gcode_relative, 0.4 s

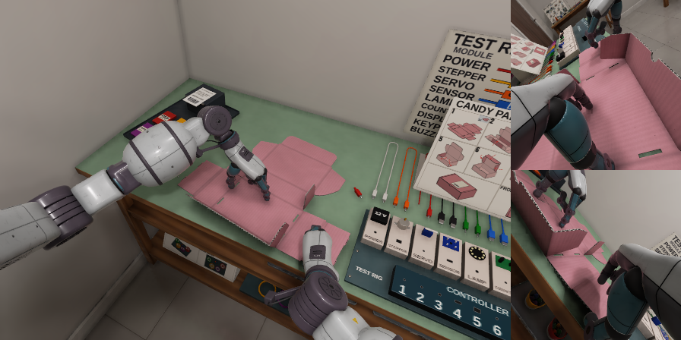R 627 -159 828, 41 -13 -90, 87 36 34, 38, tips 22 18 143, 22 98 145, 9 54 93. L 744 114 821, 1 0 -100, -5 100 0, 69, tips 22 3 153, 19 -118 154, 9 -54 91. Base. Camera 204 -183 1558, 62 31 -72, 46 -89 1

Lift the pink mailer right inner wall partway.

T1 G91 G1 X17.7 Y19.7 Z49.9 A-7.5 B1.4 C0.0 S37.4
T2 G91 G1 X0.0 Y0.0 Z0.0 A0.0 B0.0 C0.0 S66.2
